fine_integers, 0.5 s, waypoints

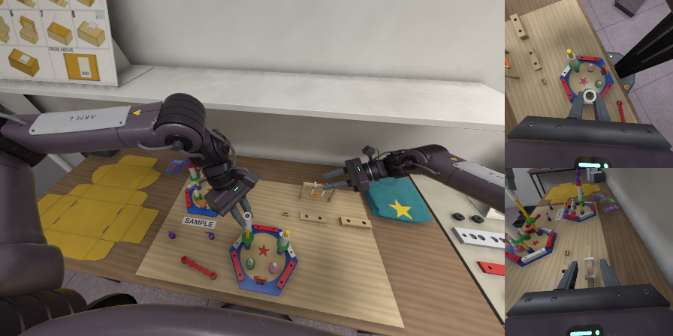R 564 -199 136, 0 84 -54, 100 0 0, 42. L 335 63 211, -21 -37 -91, -87 50 -1, 18. Base. Camera 135 12 620, 68 11 -73, 16 -99 0
56382,-19906,13572,-16194,-16166,-8834,4173,33542,6312,21150,13781,-23802,3128,1828,0,0,0

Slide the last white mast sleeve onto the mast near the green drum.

56375,-19892,13579,-16191,-16163,-8836,4173,33530,6437,18838,13795,-23799,3126,0,5,-1,0
